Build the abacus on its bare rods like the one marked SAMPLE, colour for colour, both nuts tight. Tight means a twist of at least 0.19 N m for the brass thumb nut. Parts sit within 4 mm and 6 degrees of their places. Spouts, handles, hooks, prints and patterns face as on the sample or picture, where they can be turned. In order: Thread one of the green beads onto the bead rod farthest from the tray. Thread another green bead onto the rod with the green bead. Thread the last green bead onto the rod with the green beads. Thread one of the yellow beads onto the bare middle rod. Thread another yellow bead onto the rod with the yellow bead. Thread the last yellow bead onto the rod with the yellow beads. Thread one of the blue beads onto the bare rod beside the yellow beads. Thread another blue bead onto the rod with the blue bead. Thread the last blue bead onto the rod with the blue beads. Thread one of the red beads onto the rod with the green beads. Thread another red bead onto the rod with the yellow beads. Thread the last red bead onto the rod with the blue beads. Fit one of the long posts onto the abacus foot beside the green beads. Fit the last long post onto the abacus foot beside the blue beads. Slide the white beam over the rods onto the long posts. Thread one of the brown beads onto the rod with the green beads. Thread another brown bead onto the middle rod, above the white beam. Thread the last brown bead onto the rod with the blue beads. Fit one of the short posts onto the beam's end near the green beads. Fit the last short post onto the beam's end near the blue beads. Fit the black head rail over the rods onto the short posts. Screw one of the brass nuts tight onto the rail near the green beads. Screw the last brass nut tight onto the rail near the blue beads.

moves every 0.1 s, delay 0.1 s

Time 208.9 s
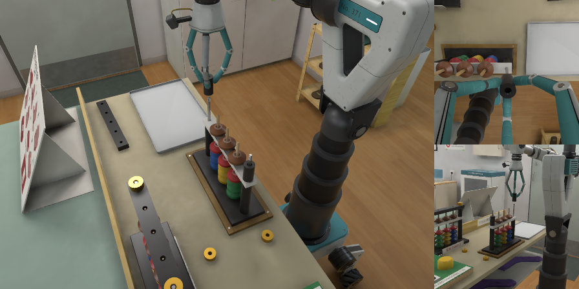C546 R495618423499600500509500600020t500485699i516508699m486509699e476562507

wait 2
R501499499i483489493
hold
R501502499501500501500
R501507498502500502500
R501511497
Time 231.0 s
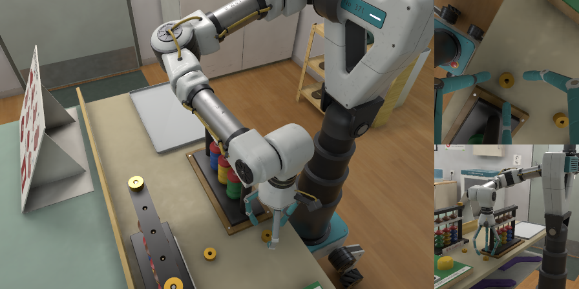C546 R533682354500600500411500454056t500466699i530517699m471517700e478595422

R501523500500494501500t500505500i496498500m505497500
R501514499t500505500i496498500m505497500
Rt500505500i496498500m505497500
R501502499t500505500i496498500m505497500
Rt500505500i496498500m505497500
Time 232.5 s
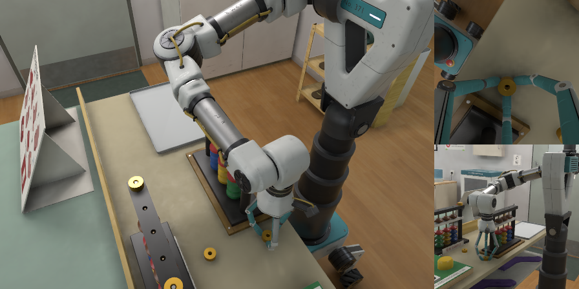C546 R533688354500600499414500449025t500482699i517510699m485509699e479598422

hold
Ri488493496
R501497500
R501485500501499500500
R500471500501497500500
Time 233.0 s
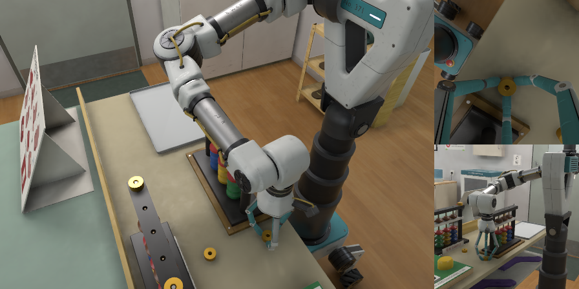C546 R533687354501600500414500449024t500482699i517510699m485509699e479598422

R499454500501491501500
R499445501501485501500
R499443502500479500500t500511497i487491495m515491495
R498446503500476500500t500513496i485490494m517490493
R497450503500475500500t500514496i483490494m518490493
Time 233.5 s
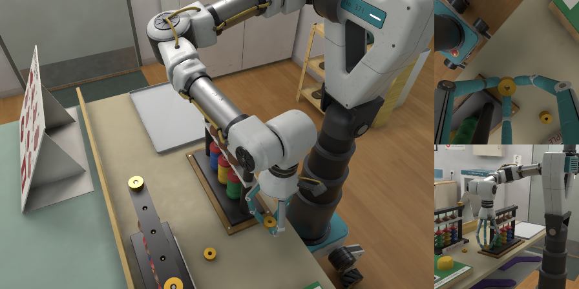C546 R532668355500600500426500433024t500482699i517510699m485509699e476586422

R497451503500474500500
R498452502501474500500
R498452503501474500500
R498453503501475500500
R498453503500475500500
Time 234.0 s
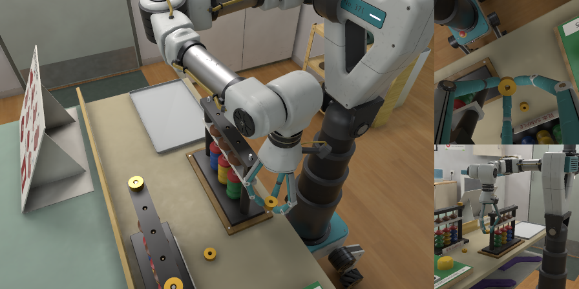C546 R531649356500600500454500411024t500482699i517510699m485509699e474574423

R498452502500475500500
R497452503500474500500
R494452505500474500500
R489455509500475500500
R479464518500481500500
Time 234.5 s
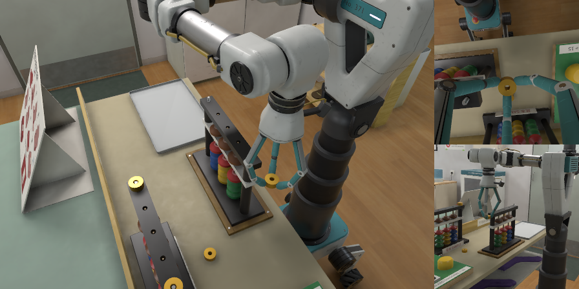C546 R529631358500600500487500401024t500482699i517510699m485509699e472564426

R469476527501487500500
R465487530
R468494528
R479498518
R490499509500500501500
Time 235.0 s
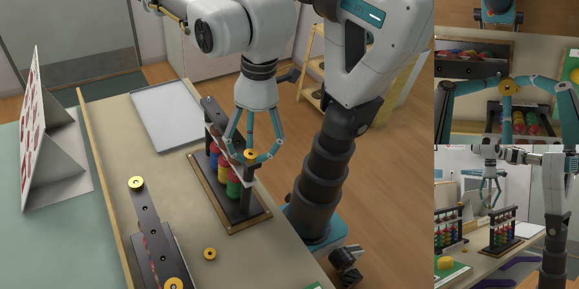C546 R516625368501600500499500400024t500482699i517510699m485509699e467562441

hold
hold
hold
R504500501501496500500
R507501503501492500500
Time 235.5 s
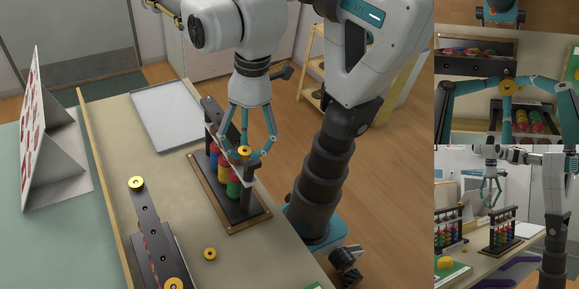C546 R515625369500600500499500400024t500482699i517510699m485510699e467562442

R511502505501487500500
R512503506500485500500
R510506505500487500500
R507508503500491500500
R505511502
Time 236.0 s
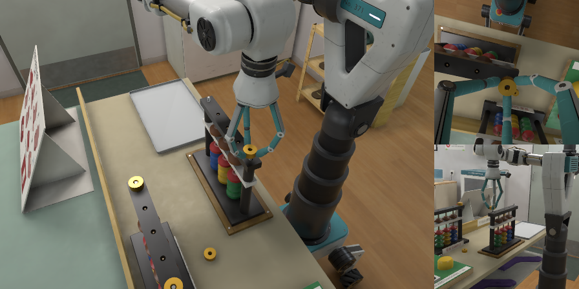C546 R519627371500600501516501401024t500482699i517510699m485510699e467563441

R503511500
R502508500
hold
hold
hold
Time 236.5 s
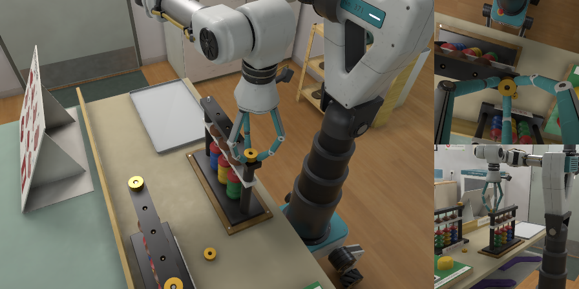C546 R519630371500600501518501402024t500482699i517510699m485509699e467565441

R502500499500522500500t501517494i478487491m523486490
R502500500500545500500t501519493i476486490m524486489
R502500500500564501500t501519494m525486489
R502499500500571501500t501519494
R503499500500573501500e500494502
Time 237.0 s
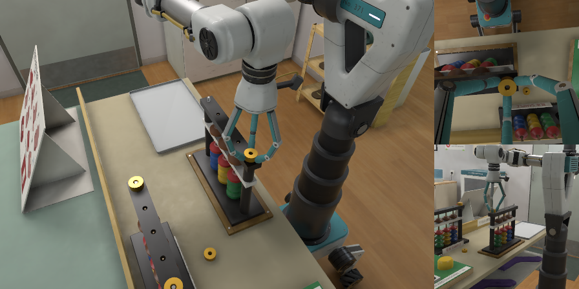C546 R519630371500600501463501407023t500483699i517510699m486510699e467564442

R503499499500574500500
R503499499500574500500
R503499499500574500500
R502499499500574501500
R502499499500574501500e500494502
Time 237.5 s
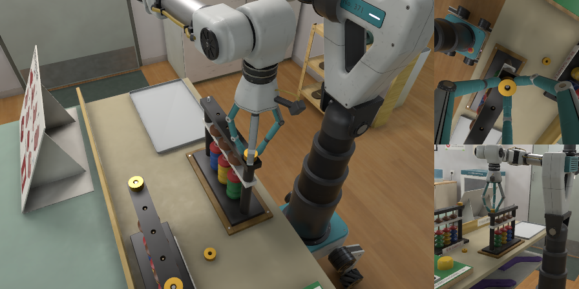C546 R519630371500600501402500481023t500483699i517510699m486510699e467563442

R502499499500574501500
R502499498500574501500
R502499498500574500500
R502499498500574500500t501518494m524484489e500493503
R501499499500574500500
